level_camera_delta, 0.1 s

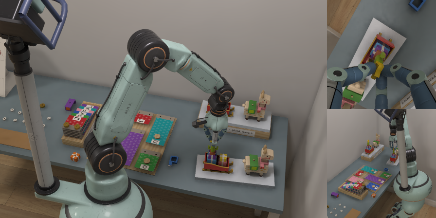R 189 1174 1035, -2 100 -4, 14 4 99, 6, tips 0 -18 146, 7 4 146, -6 4 146. Base. Camera 1354, 0 70 72, 100 1 0

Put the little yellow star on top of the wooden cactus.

R500500500500500500506t500496499i503502500m497502500 B500500500
